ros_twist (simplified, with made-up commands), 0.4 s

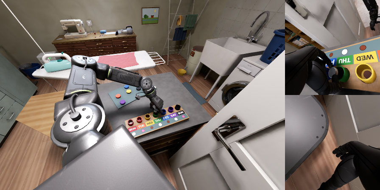R 42 -261 355, -49 -8 -87, 87 -2 -49, 81, tips 13 -10 103, 18 89 104, 3 90 105, -11 90 102, -24 88 86. L 394 257 849, 0 0 -100, -21 98 0, 9, tips 14 -23 91, 15 -54 92, 5 -37 56, -8 -35 50, -18 -34 45. Base. Head 48 47. Camera 105 60 1362, 46 51 -73, 74 -67 0

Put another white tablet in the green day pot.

right_twist: {linear: {x: 0.000, y: 0.000, z: 0.000}, angular: {x: 0.00, y: 0.00, z: 0.00}}
right_gripper: {position: 0.081}
right_thumb: {thumb_x: 0.000, thumb_y: 0.000, thumb_z: 0.000}
right_index: {index_x: 0.000, index_y: 0.000, index_z: 0.000}
right_middle: {middle_x: 0.000, middle_y: 0.000, middle_z: 0.000}
right_ring: {ring_x: 0.000, ring_y: 0.000, ring_z: 0.000}
right_little: {little_x: 0.000, little_y: 0.000, little_z: 0.000}
left_twist: {linear: {x: 0.001, y: -0.004, z: 0.000}, angular: {x: 0.00, y: 0.00, z: 0.00}}
left_gripper: {position: 0.000}
left_thumb: {thumb_x: 0.000, thumb_y: 0.000, thumb_z: 0.000}
left_index: {index_x: 0.000, index_y: 0.000, index_z: 0.000}
left_middle: {middle_x: 0.000, middle_y: 0.000, middle_z: 0.000}
left_ring: {ring_x: 0.000, ring_y: 0.000, ring_z: 0.000}
left_little: {little_x: 0.000, little_y: 0.000, little_z: 0.000}
cmd_vel: {linear: {x: 0.000, y: 0.000}, angular: {z: 0.000}}
head: {pan: 0.00, tilt: 0.00}
